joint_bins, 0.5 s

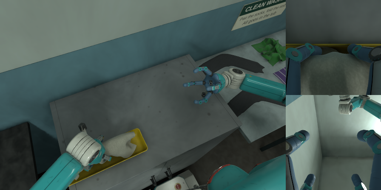R joints 35 49 -45 97 -7 50 27, 435 -103 197, 0 95 30, -72 -21 67, 98, tips 0 -56 123, 56 0 124, 0 56 123, -55 0 123. L joints 45 73 -51 124 -110 82 15, 401 317 46, 19 -1 -98, 70 -70 14, 66, tips 0 38 122, 33 0 122, 0 -41 122, -40 0 122. Torso joints 495. Camera 176 240 771, 46 -22 -86, -41 -91 2

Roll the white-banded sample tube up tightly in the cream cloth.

128 128 128 128 128 128 128 198 128 128 128 128 128 128 128 128 128 128 128 128 132 117 122 107 153 142 115 101 128 128 128 128 128 128 128 129 128 128 128 128 128
